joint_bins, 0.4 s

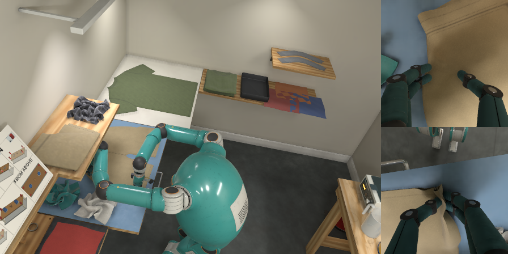R joints 103 21 -74 104 80 -94 -1, 358 82 818, 1 -3 -100, -25 97 -3, 0, tips 0 -12 145, 12 3 147, -12 5 147. L joints 98 43 -66 75 -112 80 -42, 659 111 834, 30 0 -95, -10 -99 -3, 49, tips 0 34 145, 12 -33 146, -12 -33 147. Torso joints 403. Base. Camera -289 1105 2351, 28 -71 -64, -88 -46 13

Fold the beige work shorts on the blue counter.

128 128 128 128 128 128 128 0 128 128 128 128 128 128 128 128 128 129 124 126 123 128 131 126 100 128 128 128 128 128 128 128 128 128 128 128 128 128
